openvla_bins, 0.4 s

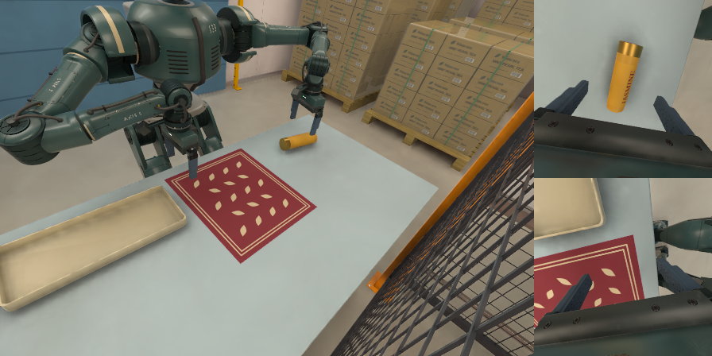R -247 -43 769, -14 74 65, -68 -55 48, 110. L 131 -200 976, -14 74 65, -52 -62 59, 110. Base. Camera 570, 14 -74 -65

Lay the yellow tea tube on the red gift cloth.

128 128 128 128 128 128 255 126 139 137 128 128 128 208 128 128 128
